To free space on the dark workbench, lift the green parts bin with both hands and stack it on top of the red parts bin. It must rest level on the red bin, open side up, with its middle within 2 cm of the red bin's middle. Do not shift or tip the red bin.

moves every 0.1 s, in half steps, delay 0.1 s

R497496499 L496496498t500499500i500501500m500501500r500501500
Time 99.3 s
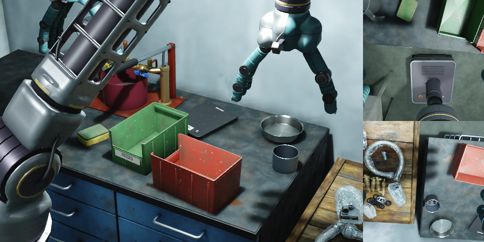C530 R569681591500600500410500543202t500381732i537616735m500616735r463616735e500562507 L429680666499600499590500457202t500620732i537383734m500383734r463383734e359554587

R491498505t500506500i500494500m500494500r500494500 L497502499t500494500i500506500m500506500r500506500
R484504516t500511500i500489500m500489500r500489500 L499508498502500499500t500488500i500512500m500512500r500512500
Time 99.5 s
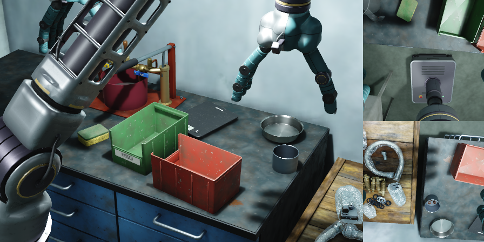C530 R569681591499600500410500543202t500381732i537616735m500616735r463616735e500562507 L429680666499600499590500457202t500619732i537384735m500384735r463384735e359554587

R472510531499502503500t500511500i500489500m500489500r500489500 L501518497504502500500t500489500i500512500m500512500r500512500
R461518544498504504500t500509499i500489499m500489499r500489499 L501526497504504500500t500491500i500511500m500511500r500511500
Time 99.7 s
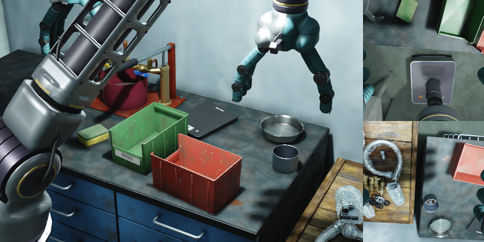C530 R567682593499600500410499543190t500389732i537607735m500607735r463607735e500562508 L430681666499600500590500457189t500610732i537393735m500393735r463393735e359554587

R453524558496504505500t500507499i500489499m500489499r500489499 L505536497506504499500t500493500i500511500m500511500r500511500
R444532570497504506500t500506500i500489500m500489500r500489500 L506544499506504499500t500494500i500511500m500511500r500511500
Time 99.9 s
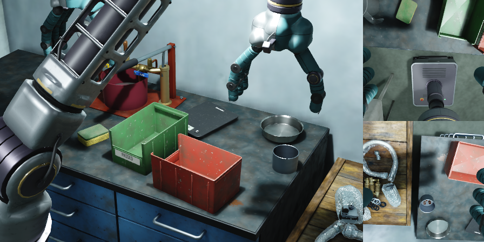C530 R563685598497600499410498544177t500395732i537600735m500600735r463600735e500564511 L430685666499600501590501456177t500605732i537400735m500400735r463400735e359555587

R436534577497506506500t500507500i500488500m500488500r500488500 L508548498509504499500t500494500i500511500m500511500r500511500
R436536577497506506500t500508500i500487500m500487500r500487500 L510550497509504499500t500493500i500511500m500511500r500511500
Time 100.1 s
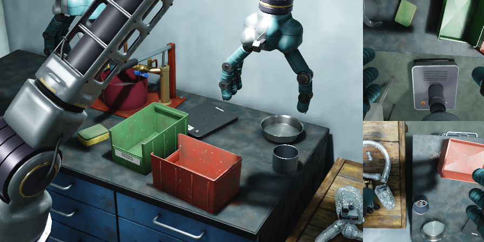C530 R557688606495600497411497546167t500398732i537593735m500593735r463593735e501567517 L431690666500600504589502454166t500602733i537407735m500407735r463407735e361555588

R434536578499506505500t500509500i500488500m500488500r500488500 L511548496509506499500t500492500i500511500m500511500r500511500
R436538577500506507500t500509499i500488500m500488500r500488500 L511548498508504498500t500491499i500511500m500511500r500511500
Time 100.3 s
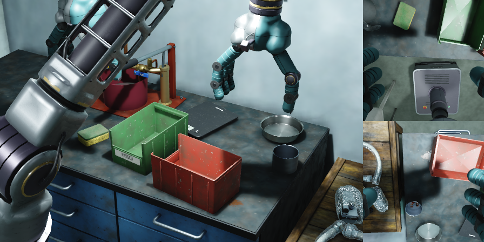C530 R549694616492600495413495549150t500405732i537583734m500583734r463583734e501572527 L433697666500600508588504452152t500596733i537416735m500416735r463416735e364556588

R435540575500504507500t500509499i500488500m500488500r500488500 L511548498508504498500t500491499i500511500m500511500r500511500
R437540574500504507500t500510500i500488500m500488500r500488500 L512548500509504499500t500490499i500512500m500512500r500512500
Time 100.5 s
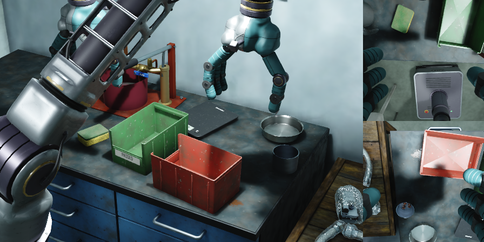C530 R544697622489599495414494551141t500409732i537577734m500577734r463577734e501574531 L434701666500600509588504452143t500592732i537421735m500421735r463421735e365557588

R438542576500506507500t500511500i500488500m500488500r500488500 L514546501509506499500t500490500i500512500m500512500r500512500
R438542576500506507500t500512500i500488500m500488500r500488500 L515546503510506497500t500489500i500512500m500512500r500512500
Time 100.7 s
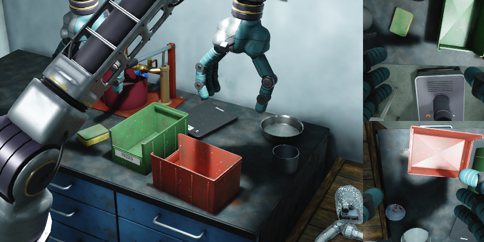C530 R538702630487599494415492552128t500414732i537570734m500570734r463570734e501579538 L436707667500599512587506450130t500586732i537428735m500428735r463428735e367558589

R437544574500506507500t500512500i500488500m500488500r500488500 L514548504510504497500t500489500i500512500m500512500r500512500
R436544572499504505500t500511500i500488500m500488500r500488500 L515546505509504499500t500489500i500512500m500512500r500512500
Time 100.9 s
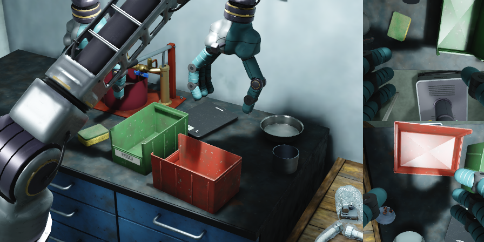C530 R531706638484598493416490554113t500421732i537562734m500562734r463562734e500585545 L437712667501599515586507449116t500580732i537436735m500436735r463436735e370559589

R437546571499504505500t500511500i500488500m500488500r500488500 L516544504509504499500t500489500i500512500m500512500r500512500
R437548571500506507500t500512500i500488500m500488500r500488500 L519546505509504499500t500489500i500512500m500512500r500512500
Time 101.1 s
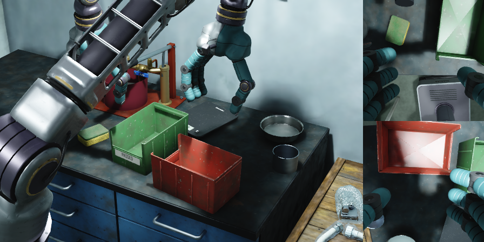C530 R525711645481598491418489556099t500427732i537555734m500555734r463555734e499591552 L439717668501598518585508448102t500574732i537443735m500443735r463443735e373561590

R438552569500506507500t500512500i500488500m500488500r500488500 L519546505508504498500t500488500i500512500m500512500r500512500
R440552568500506507500t500512500i500488500m500488500r500488500 L518544508509506499500t500488500i500512500m500512500r500512500
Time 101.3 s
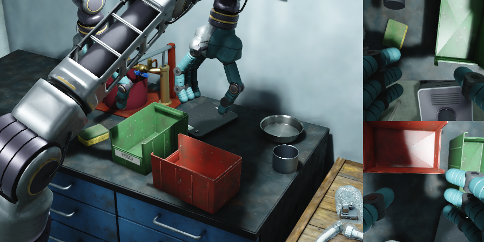C530 R518717653478597490419488558085t500434732i537548735m500548735r463548735e497598559 L442722669502598521584510447089t500568732i537451735m500451735r463451735e378563590

R440554568500506507500t500512500i500488500m500488500r500488500 L519542509511506498500t500488500i500513500m500513500r500513500
R441554565501506506500t500512500i500490500m500490500r500490500 L521540508510504497500t500488500i500512500m500512500r500512500e539530512
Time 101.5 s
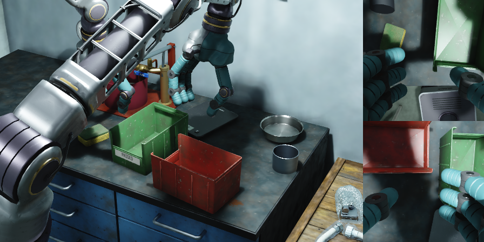C530 R512723660475596490421486560071t500441732i537540735m500540735r463540735e495606566 L444727670502597523583511445074t500560732i537458735m500458735r463458735e381565591

R446552557500504504500t500512500i500495500m500495500r500495500 L519536509508504498500t500488500i500506500m500506500r500506500
R452546549500504504500t500512500i500497500m500497500r500497500 L515532510506504499500t500488500i500504500m500504500r500504500
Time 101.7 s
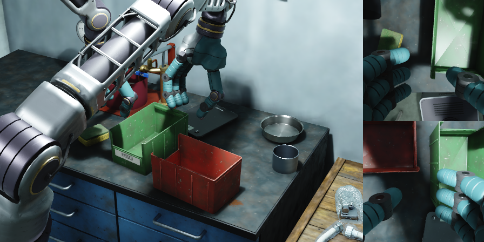C530 R505730669472595489423485561055t500450732i537533734m500533734r463533734e491619575 L447733672504596526582512444057t500552732i537466735m500466735r463466735e387569592

R462538538502504503500t500512500 L514524508506502499500t500488500
R471532529t500512500 L512520505t500488500
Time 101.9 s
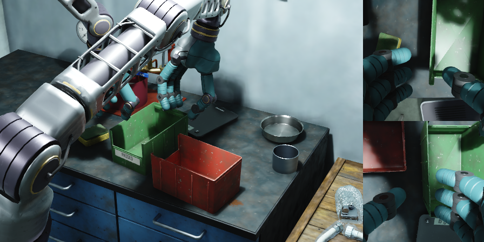C530 R502734672471595489423484562049t500455732i537533734m500533735r463533735e489624578 L448736673504596528581513443051t500547732i537467735m500467735r463467735e389570592

R479520519t500502500i500498500m500498500r500498500 L508510502502500499500t500499500i500501500m500501500r500501500
R484512512t500502500i500499500m500499500r500499500 L503506501t500497499i500503499m500503499r500503499
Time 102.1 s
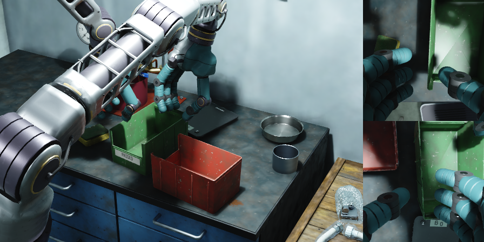C530 R499737675470595489424483563042t500462732i537532734m500532734r463532734e487629580 L450738673504596529582513444043t500540732i537468735m500468735r463468735e391572592

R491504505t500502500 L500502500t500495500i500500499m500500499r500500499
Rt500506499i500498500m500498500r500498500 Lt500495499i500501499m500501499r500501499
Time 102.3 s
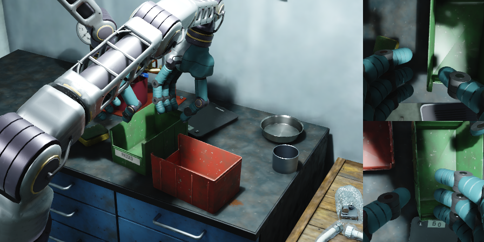C530 R498739677471595490424483563041t500462732i537531734m500531734r463531734e486632582 L450739674504596529581513443042t500540732i537469734m500469734r463469734e392573593

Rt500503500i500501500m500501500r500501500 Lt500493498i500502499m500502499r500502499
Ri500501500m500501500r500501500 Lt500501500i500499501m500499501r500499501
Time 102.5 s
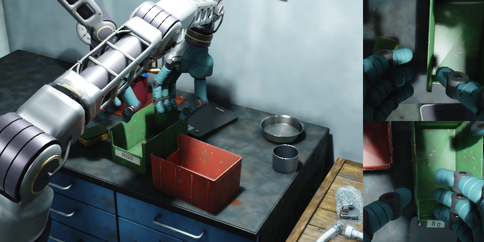C530 R498739677471595490424483563037t500465732i537530734m500530734r463530734e485632582 L450739674504596529581513443039t500536731i537469734m500469734r463469734e392573593

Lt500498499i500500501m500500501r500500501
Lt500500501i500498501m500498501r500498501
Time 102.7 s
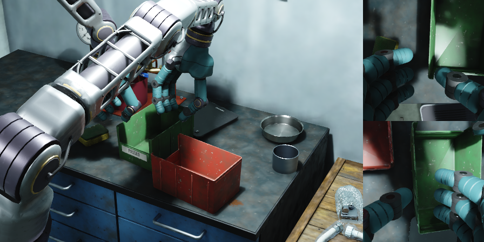C530 R498739677471595490424483563038t500465732i537532735m500532735r463532735e486631582 L450739674504596529581513443038t500535731i537469734m500469734r463469734e392573593

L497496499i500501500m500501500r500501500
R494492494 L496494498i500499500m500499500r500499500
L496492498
